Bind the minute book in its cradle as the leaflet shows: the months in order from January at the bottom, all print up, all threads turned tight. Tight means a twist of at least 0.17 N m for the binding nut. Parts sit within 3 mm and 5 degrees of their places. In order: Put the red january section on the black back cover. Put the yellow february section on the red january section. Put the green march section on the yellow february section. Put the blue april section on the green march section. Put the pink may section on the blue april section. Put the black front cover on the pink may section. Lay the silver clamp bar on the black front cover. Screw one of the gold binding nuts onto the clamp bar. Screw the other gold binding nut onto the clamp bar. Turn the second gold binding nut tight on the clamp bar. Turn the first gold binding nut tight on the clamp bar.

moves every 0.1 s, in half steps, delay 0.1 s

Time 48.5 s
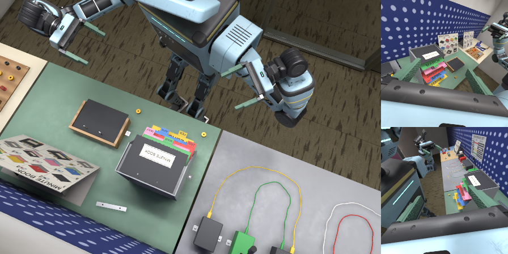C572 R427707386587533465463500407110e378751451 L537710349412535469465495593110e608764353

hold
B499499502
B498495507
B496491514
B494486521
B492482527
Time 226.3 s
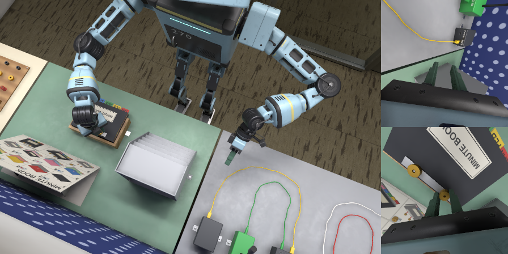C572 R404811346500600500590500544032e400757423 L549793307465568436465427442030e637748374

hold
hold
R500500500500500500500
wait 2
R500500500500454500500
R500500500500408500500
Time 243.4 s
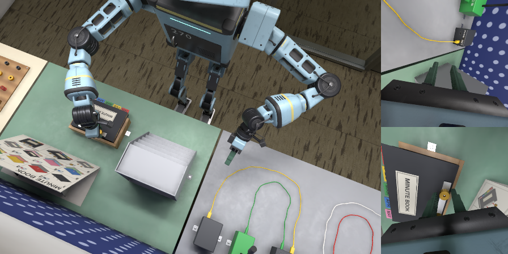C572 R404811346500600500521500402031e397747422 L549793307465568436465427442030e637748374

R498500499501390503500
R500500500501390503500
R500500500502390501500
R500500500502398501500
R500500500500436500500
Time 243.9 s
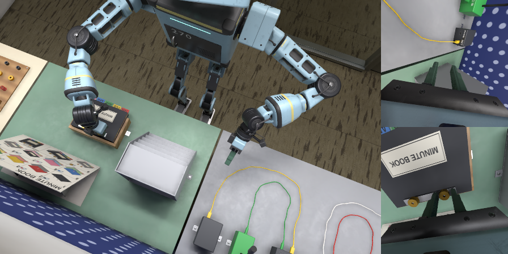C572 R404811346500600500595500469031e397746422 L549793307465568436465427442030e637748374

R500500500500478500500
R500500500500496500500
R500500500500500500468
R500500500
hold
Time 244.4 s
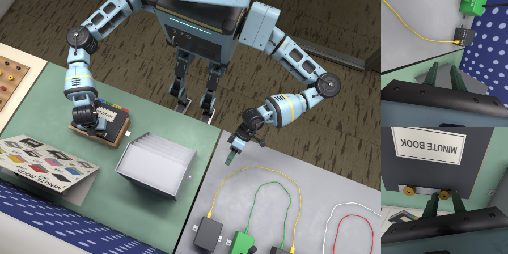C572 R404811346500600500600500497024e397746422 L549793307465568436465427442030e637748374

hold
R500500500500508500500
R500500500500546500500
R500500500499588497500
R500500500499608497500
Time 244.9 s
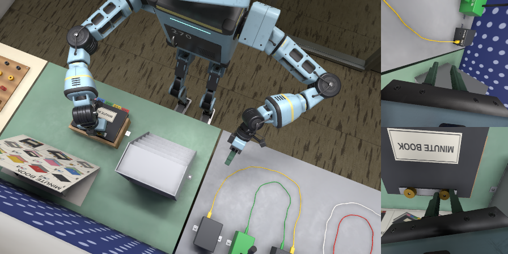C572 R404811346499600500598501483024e397746422 L549793307465568436465427442030e637748374

R500500500498610499500
R500500500498610499500
R500500500498610499500
R501500498498610499500
R501500498498610499500
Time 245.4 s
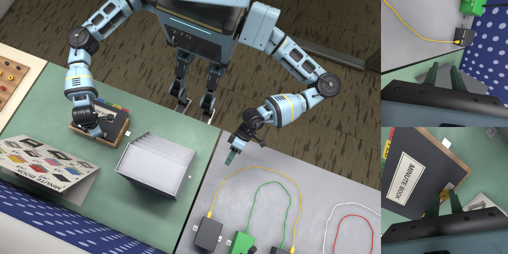C572 R404811346500600500536500407024e397747422 L549793307465568436465427442030e637748374

R501500498498612499500
R501500498498610499500
R501500498498610499500
R501500498498612499500
R501500498498612499500
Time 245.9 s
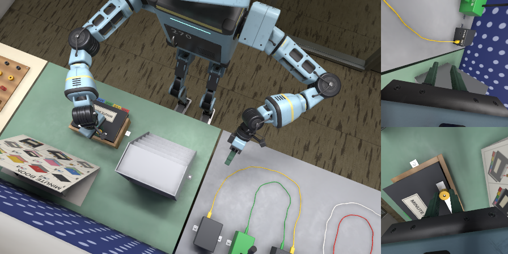C572 R404811346500600501438501422024e398749422 L549793307465568436465427442030e637748374

R501500498498612499500
R501500498497610501500
R501500498497610501500
R501500498498610499500
R501500498498612499500
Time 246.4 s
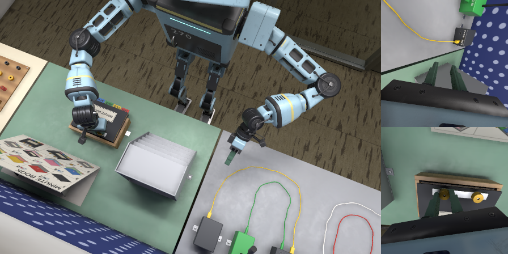C572 R404811346500600500403500524024e398751423 L549793307465568436465427442030e637748374

R500500500498612499500
R500500500498610499500
R500500500499612497500
R500500500499610497500
R500500500500610500500
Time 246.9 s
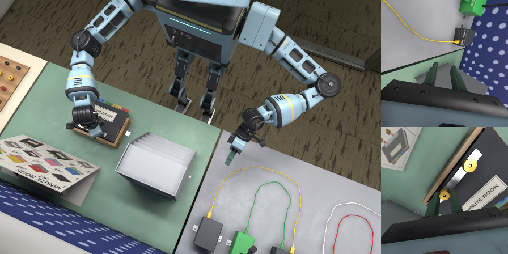C572 R404811346500600500463500593024e398753423 L549793307465568436465427442030e637748374

R500500500500612500500
R500500500498614499500
R500500500498612499500
R500500500498612499500
R500500500500604500500
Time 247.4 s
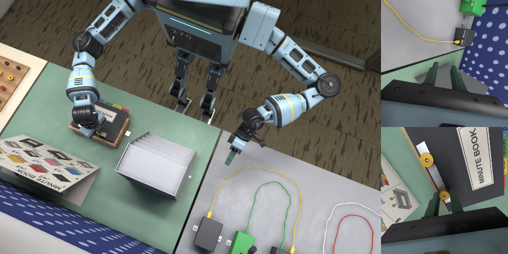C572 R404811346500600500561500579025e399756423 L549793307465568436465427442030e637748374

R500500500500566500500
hold
R500500500500504500500
hold
R500500500500500500510
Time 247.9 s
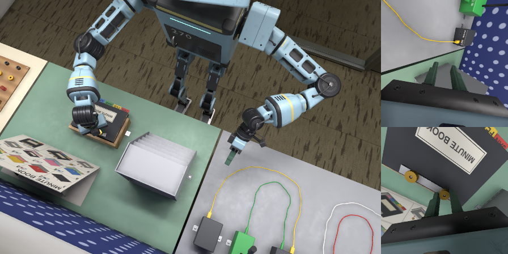C572 R404811346500600500592500540024e400757423 L549793307465568436465427442030e637748374

R500500500500500500508
hold
hold
R500498500
R500486500
R501472503500500500540
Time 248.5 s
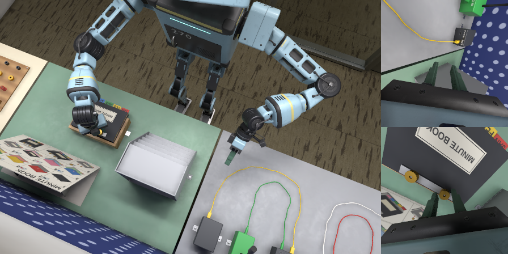C572 R404810346500600500592500540032e400757423 L549793307465568436465427442030e637748374

R504462508497498501540
R507460515495494504540
R505464518488490511540
R505472518481484514500e465494544
R508478523479482517500e463496550
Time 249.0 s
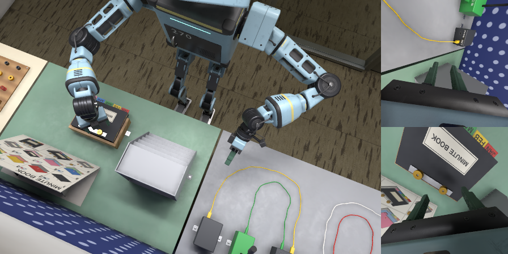C572 R405801349494600492589509545086e395755427 L549793307465568436465427442030e637748374

R511476527479480517500
R511476530479480517500
R511472530476480517500
R512474528476480517500
R512474528479482517500
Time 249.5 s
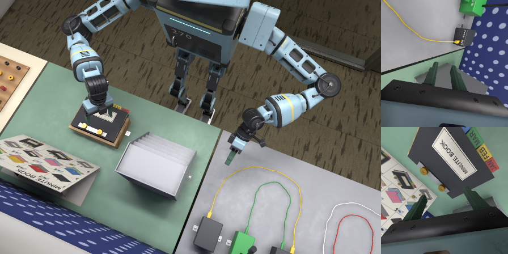C572 R408794357482593469576533556090e386754441 L549793307465568436465427442030e637748374

R512472528479482517500
R514472529479480517500
R514474529479480517500
R511474527480482515500
R508480520485488511500
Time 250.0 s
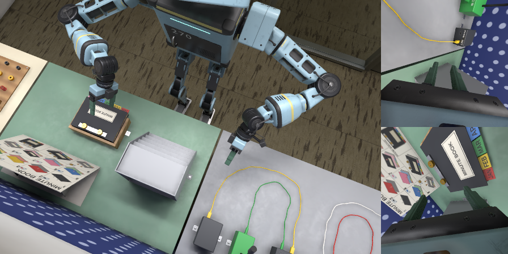C572 R412787365476581447558556559090e381753454 L549793307465568436465427442030e637748374

R506488512491492506500
R504496505496496502500
hold
hold
hold
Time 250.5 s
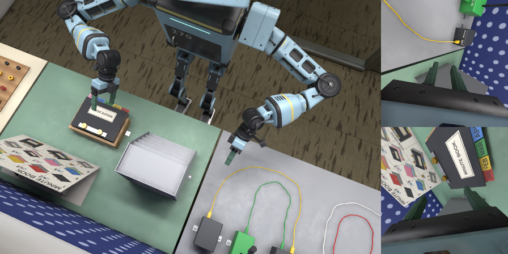C572 R413784367476576440553562558090e379752460 L549793307465568436465427442030e637748374

hold
hold
hold
hold
hold
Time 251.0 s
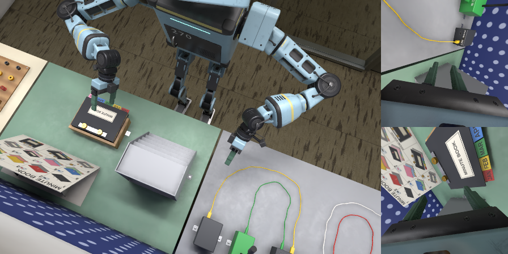C572 R413784367476577440553562558090e379752460 L549793307465568436465427442030e637748374

hold
hold
hold
hold
hold
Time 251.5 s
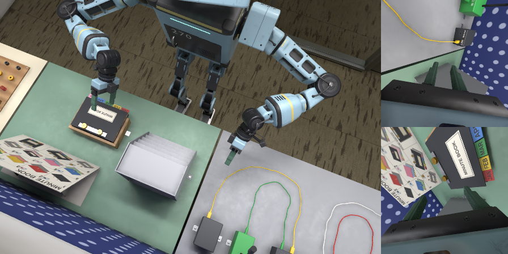C572 R413784367476577440553562558090e379752460 L549793307465568436465427442030e637748374

hold
hold
hold
hold
hold
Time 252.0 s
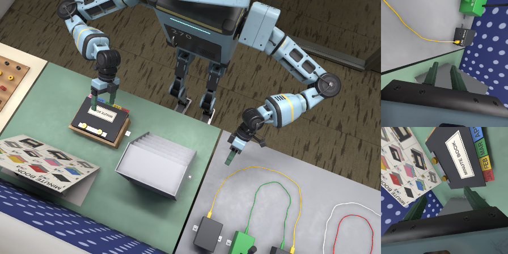C572 R413784367476577440553562558090e379752460 L549793307465568436465427442030e637748374

done
